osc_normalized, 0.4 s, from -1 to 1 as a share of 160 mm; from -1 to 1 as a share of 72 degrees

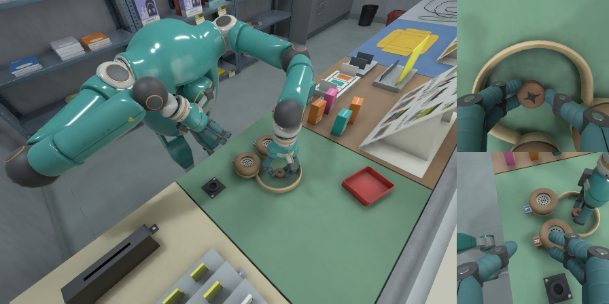R 397 -97 171, 12 61 -79, 98 -20 -1, 40, tips 0 -29 146, 12 28 146, -12 29 147. L 558 -5 22, 0 -1 -100, -60 -80 1, 27, tips 0 22 145, 12 -21 146, -12 -22 146. Base. Camera 775 -363 578, -54 41 -74, 68 73 -10

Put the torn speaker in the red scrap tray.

[0.000, 0.000, 0.000, 0.000, 0.000, 0.000, 0.36, 0.000, 0.000, 0.000, 0.000, 0.000, 0.000, 0.000, 0.000, 0.000, 0.090, 0.063, 0.250, 0.003, -0.062, 0.046, 0.81, 0.000, -0.006, -0.001, 0.000, 0.000, 0.000, 0.000, 0.000, 0.000, 0.000, 0.000, 0.000]
